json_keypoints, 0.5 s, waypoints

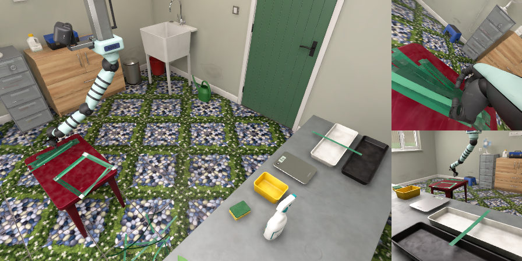R 528 -235 544, 0 4 -100, 9 -99 -5, 11, tips 16 28 108, 22 64 109, 5 43 75, -11 40 67, -27 37 59. Base. Camera 675 1532 1872, -54 -54 -65, -71 71 0
{"arm": {"points": [528.7, -239.9, 663.8, 526.9, -219.3, 544.7, 529.7, -249.7, 543.3], "thumb": [15.5, 28.3, 108.1], "index": [22.5, 64.3, 109.4], "middle": [5.0, 43.5, 74.7], "ring": [-11.3, 39.9, 66.5], "little": [-27.0, 37.2, 59.4]}, "base": [0.0, 0.0, 0.000]}

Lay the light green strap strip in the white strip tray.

{"arm": {"points": [466.5, -256.5, 603.8, 465.6, -235.6, 484.7, 466.7, -266.5, 483.2], "thumb": [15.5, 28.2, 108.1], "index": [22.4, 64.7, 109.5], "middle": [5.0, 43.5, 74.3], "ring": [-11.2, 39.7, 66.1], "little": [-27.1, 37.4, 59.8]}}
